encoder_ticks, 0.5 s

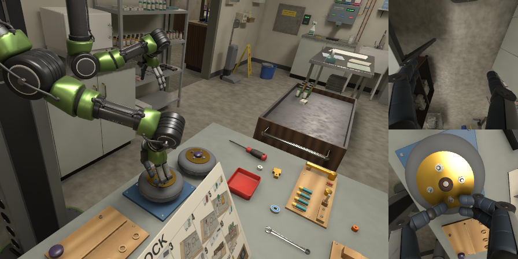R joints -27 35 43 28 -103 45, 537 63 82, 5 2 -100, 95 -32 4, 18, tips 0 -18 129, 12 17 131, -12 16 130. L joints 63 -8 118 -43 -111 -86, 167 550 193, 4 13 -99, -98 17 -1, 126, tips 0 75 145, 12 -74 147, -12 -74 147. Torso joints 845. Base. Camera 879 -457 648, -35 79 -50, 88 46 12
1744,2443,2535,2362,876,2556,18,0,-18,129,12,17,131,-12,16,130,2765,1961,3395,1562,790,1072,126,0,75,145,12,-74,147,-12,-74,147,845,0,0,2048

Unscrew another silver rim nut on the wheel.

1749,2260,2811,2464,1275,3308,18,0,-18,130,12,18,131,-12,17,130,2765,1962,3394,1562,790,1073,126,0,75,145,12,-74,147,-12,-74,147,845,0,0,2048
